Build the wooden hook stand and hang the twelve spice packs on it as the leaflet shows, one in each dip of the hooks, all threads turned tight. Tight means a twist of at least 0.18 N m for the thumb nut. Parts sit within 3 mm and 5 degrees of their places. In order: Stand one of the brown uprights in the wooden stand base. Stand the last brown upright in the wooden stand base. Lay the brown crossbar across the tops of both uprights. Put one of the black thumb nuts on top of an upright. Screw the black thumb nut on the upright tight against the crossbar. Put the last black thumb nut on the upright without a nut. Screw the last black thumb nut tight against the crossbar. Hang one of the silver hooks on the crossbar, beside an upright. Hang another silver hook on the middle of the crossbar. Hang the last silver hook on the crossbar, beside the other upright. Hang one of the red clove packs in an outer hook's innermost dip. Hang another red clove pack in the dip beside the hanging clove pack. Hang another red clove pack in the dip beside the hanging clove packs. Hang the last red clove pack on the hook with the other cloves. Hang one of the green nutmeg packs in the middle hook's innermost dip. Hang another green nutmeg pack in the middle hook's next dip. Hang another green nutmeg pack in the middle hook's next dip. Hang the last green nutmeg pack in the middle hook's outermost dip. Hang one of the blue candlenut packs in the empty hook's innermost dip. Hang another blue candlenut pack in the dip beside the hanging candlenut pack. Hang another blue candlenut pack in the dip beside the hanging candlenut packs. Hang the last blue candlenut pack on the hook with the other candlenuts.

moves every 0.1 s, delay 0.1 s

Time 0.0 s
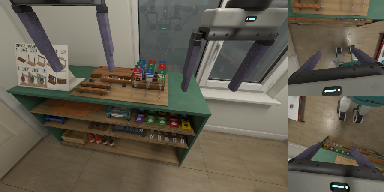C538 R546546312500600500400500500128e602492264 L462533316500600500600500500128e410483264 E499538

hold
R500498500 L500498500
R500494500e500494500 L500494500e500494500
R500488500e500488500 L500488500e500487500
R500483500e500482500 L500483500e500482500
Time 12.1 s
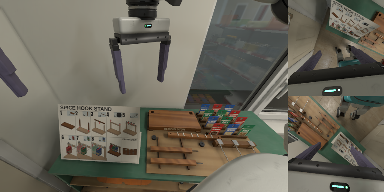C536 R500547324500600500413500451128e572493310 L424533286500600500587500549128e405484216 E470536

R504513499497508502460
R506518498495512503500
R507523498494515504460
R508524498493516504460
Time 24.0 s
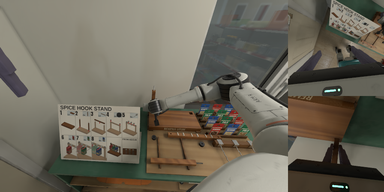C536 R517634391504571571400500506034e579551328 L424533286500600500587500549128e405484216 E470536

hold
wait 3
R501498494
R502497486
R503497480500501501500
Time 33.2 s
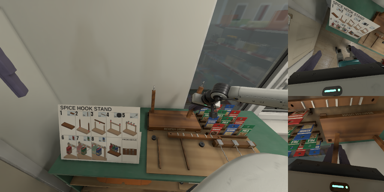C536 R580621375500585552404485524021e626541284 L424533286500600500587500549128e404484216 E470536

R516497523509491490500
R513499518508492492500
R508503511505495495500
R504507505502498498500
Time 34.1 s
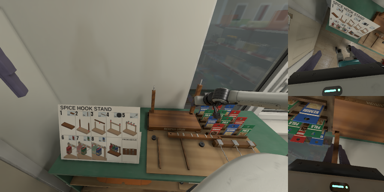C536 R588622387503576565400500505021e625541286 L424533286500600500587500549128e404484216 E470536

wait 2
R501504499
R503509499500501501500
R502510500
R501507502
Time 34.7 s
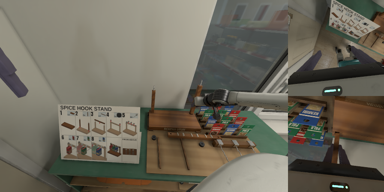C536 R589624386503576565400499506021e625541286 L424533286500600500587500549128e405484216 E470536

R500505503
R500504504
R500504504
R501504503501500499500
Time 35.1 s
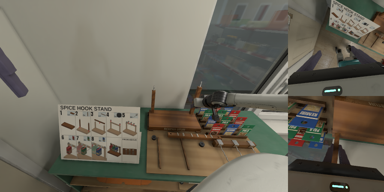C536 R589627388503576565400499506021e624542288 L424533286500600500587500549128e404484216 E470536

R501505500503500499500
R500506498506500500500
R500510498505500500500
R499512498503500500500
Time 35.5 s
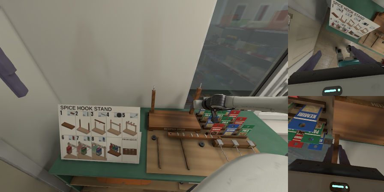C536 R589629388504573568400500506021e624542288 L424533286500600500587500549128e405484216 E470536

R499513499
R500511500
R500506500
hold
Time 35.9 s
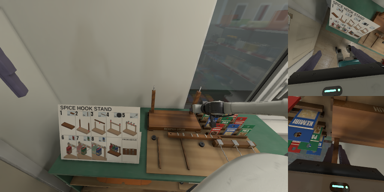C536 R589634387504571570400500506021e623543290 L424533286500600500587500549128e404484216 E470536

R500503500
hold
R500503500499500500523
hold
hold
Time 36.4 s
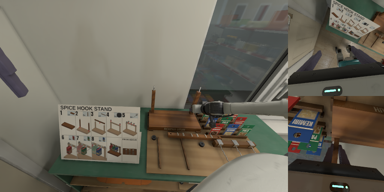C536 R589634387504571571400500506021e623543290 L424534286500600500587500549128e405484216 E470536

hold
hold
hold
R499499494
R498498488500500500496
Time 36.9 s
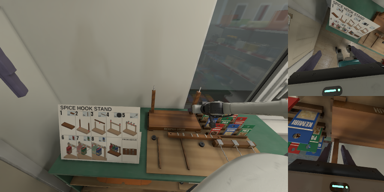C536 R589635387504571570400500506044e623544290 L424533286500600500587500549128e405484216 E470536

R497496482500501501500
R496496479499503502500
R497499482497506503500
R497501487496510504500
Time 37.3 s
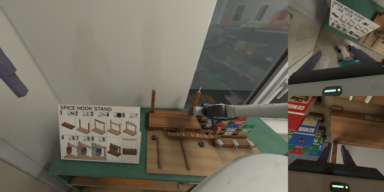C536 R588633380505572570400498508044e625542287 L424533286500600500587500549128e404484216 E470536

R498501489495513506500
R498501488494514507500
R498501487493515507500
R497502487493516507500
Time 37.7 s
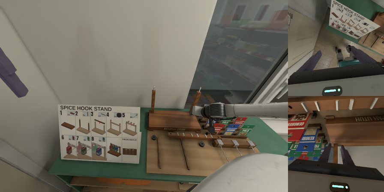C536 R587634375510576564403492524040e625541287 L424533286500600500587500549128e405484216 E470536

R497502487493516507500
R497501487493515507500
R497501487494515507500
R497502486494515507500
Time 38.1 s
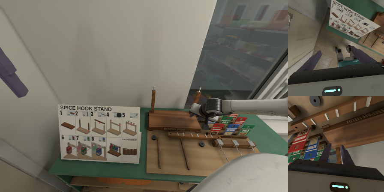C536 R586634368515584551415485550040e624542288 L424533286500600500587500549128e405484216 E470536

R497501487493515507500
R497501487493516507500
R496501486494516507500
R496501487494515507500
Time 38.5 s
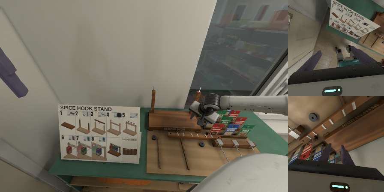C536 R584635362517591539431483570040e624543290 L424533286500600500587500549128e404484216 E470536

R496501487493515507500
R497501486493515507500
R496501487494515507500
R496501487494516507500
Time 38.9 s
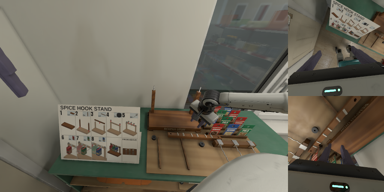C536 R582635357515595528448483584040e623543290 L424533286500600500587500549128e404484216 E470536

R496501486493516507500
R496500486493515507500
R496500487493515507500
R495500487494515507500e502502497
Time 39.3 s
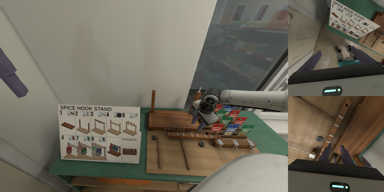C536 R580635350508599514475488596040e623543290 L424533286500600500587500549128e405484216 E470536

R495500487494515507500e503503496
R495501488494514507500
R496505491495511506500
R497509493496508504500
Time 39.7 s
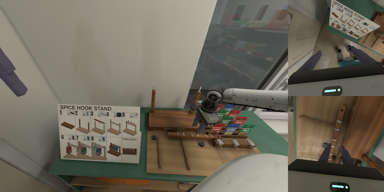C536 R578635345500600504498496600040e624543288 L424533286500600500587500549128e405484216 E470536

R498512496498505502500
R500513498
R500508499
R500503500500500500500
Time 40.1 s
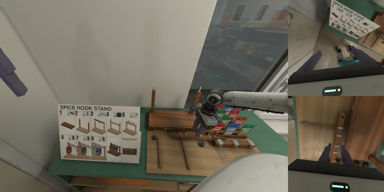C536 R577640343496600500507500600040e624543289 L424533286500600500587500549128e405484216 E470536

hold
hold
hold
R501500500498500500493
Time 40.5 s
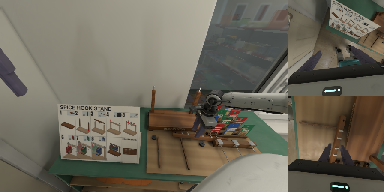C536 R577640343496600500507500600040e624543289 L424533286500600500587500549128e405484216 E470536

R503500501496501500500
R506502502493502500500
R509503501490502500500
R511504501487502500500
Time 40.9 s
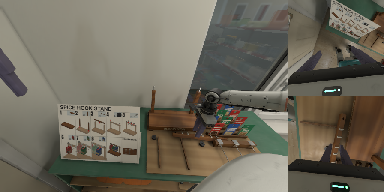C536 R579641343496600494508506599033e623544291 L424533286500600500587500549128e405484216 E470536

R512504502486503499500
R511503502486503499500
R510502501488503499500
R507502500492502499500
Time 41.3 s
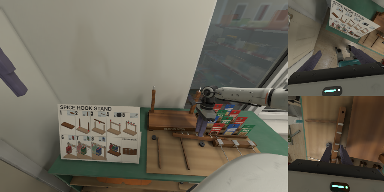C536 R584642344495596472513529595033e618547299 L424533286500600500587500549128e405484216 E470536

R504501500496501500500
R502500500498500500500
hold
hold
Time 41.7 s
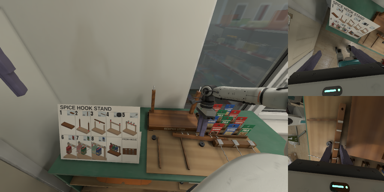C536 R586643344495594466514534593033e615549303 L424533286500600500587500549128e405484216 E470536

hold
hold
R500504499
R500508498
R499511497
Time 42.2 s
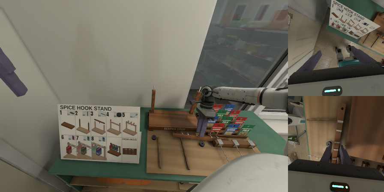C536 R586643343495594466514534593033e615549303 L424533286500600500587500549128e405484216 E470536

R499511497
R500510496
R500508497501500500500
hold
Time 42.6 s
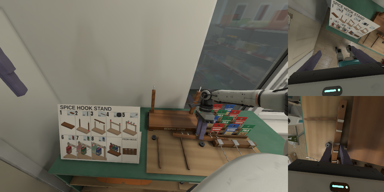C536 R586648342495594466514535593033e614550303 L424533286500600500587500549128e405484216 E470536

hold
hold
R500500500500500500480
R500501500
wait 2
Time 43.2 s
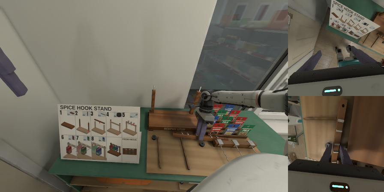C536 R585649342495594466514534593033e615550303 L424533286500600500587500549128e405484216 E470536

hold
hold
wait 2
R500496500502499500500
R500492500505499499500
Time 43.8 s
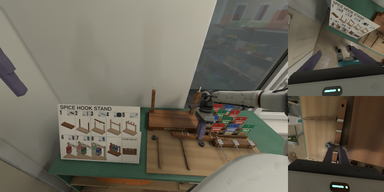C536 R585649342495594466514534593021e615550303 L424533286500600500587500549128e405484216 E470536

R500487501509499499500
R500481501512498499500
R498477501512498499500
R496474500510499500500
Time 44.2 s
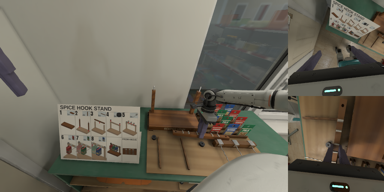C536 R586645342497597476513524596021e620546296 L424533286500600500587500549128e405484216 E470536

R493466499508499500500
R490457499507498499500
R487451501506498499500
R486450506506498500500e504501494
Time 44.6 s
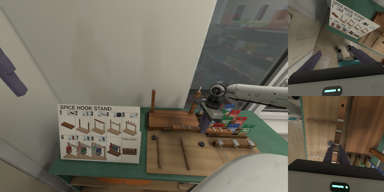C536 R582629342499600493510507599021e625541287 L424533286500600500587500549128e405484216 E470536

R485453514504498500500e497505507
R483456522502499500500
R482459527
R482461530
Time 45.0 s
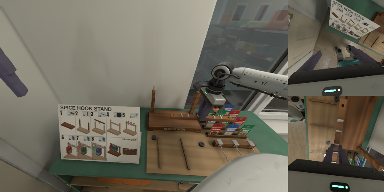C536 R576608348500600500508500600021e624543289 L424533286500600500587500549128e404484216 E470536

R482462532500499500500
R482463533
R480468536
R478473540
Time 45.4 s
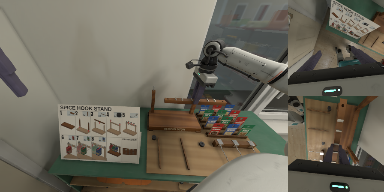C536 R568591361499600499507501600021e614543305 L424533286500600500587500549128e405484216 E470536

R476480543e460491533
R475486544
R478491540
R483495532502499499500
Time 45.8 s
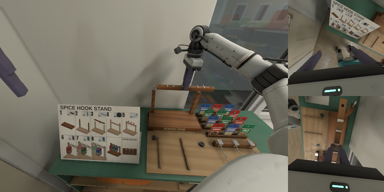C536 R558581380499600499507501600021e596540320 L424533286500600500587500549128e405484216 E470536

R490500521
R495505511
R499505505
hold
